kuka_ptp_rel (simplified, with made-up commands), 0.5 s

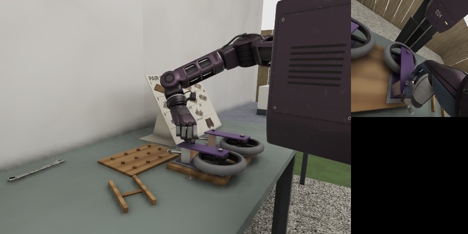R joints 98 20 -120 79 138 -81 -120, 433 -49 75, 0 0 -100, -96 26 0, 11, tips 15 23 90, 14 56 92, 6 37 62, -8 33 55, -18 33 50. Torso joints 640. Base. Camera -88 435 307, 75 -63 -21, -64 -77 1

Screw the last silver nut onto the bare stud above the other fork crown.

PTP_REL {A1 0.13, A2 0.17, A3 -0.08, A4 0.30, A5 -0.07, A6 0.24, A7 -0.09}
GRIP(3.7)
SET_thumb({thumb_x 0.3, thumb_y 5.8, thumb_z 0.7})
SET_index({index_x 0.3, index_y -6.5, index_z 0.0})
